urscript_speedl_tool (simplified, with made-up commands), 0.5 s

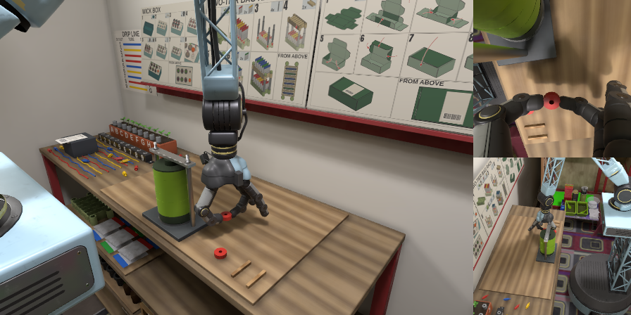R -32 433 650, 0 100 0, 82 0 57, 23, tips 0 -25 157, 30 107 171, 0 21 160, -30 100 174. Base. Camera 1275, -1 38 93, 100 2 0

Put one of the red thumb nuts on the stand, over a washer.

speedl(in_tool([0.079, 0.049, -0.051, 0.00, 0.00, -0.74]), a=5)
rq_move(242)
set_thumb([0.000, 0.004, 0.000])
set_index([0.000, 0.000, 0.000])
set_middle([0.000, -0.003, -0.001])
set_ring([0.000, -0.002, 0.001])
set_base([0.000, 0.000, 0.000])
